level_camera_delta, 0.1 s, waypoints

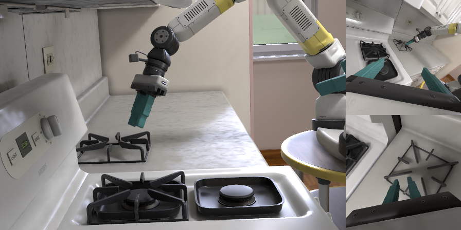R -120 297 1357, -36 87 -35, -69 1 72, 25. L 307 124 898, -66 35 66, 62 -24 75, 110. Camera 1307, -1 20 98, 100 5 0

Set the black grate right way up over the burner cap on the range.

R467520551500502501500 L500500500500500500500
